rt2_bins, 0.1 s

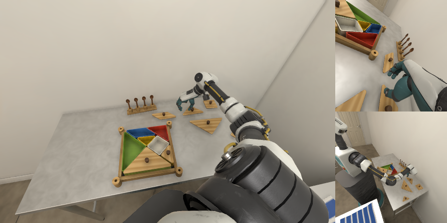R 437 -520 937, 0 1 -100, 73 69 0, 34, tips 14 23 124, 24 72 125, 6 71 125, -10 40 66, -21 39 59. Base. Head -40 46. Camera 54 -58 1530, 53 -44 -72, -64 -77 0

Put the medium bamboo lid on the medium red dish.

0 127 114 124 128 128 117 166 128 128 128 128 128 128 128 128 128 128 128 128 128 128 128 128 128 128 128 128
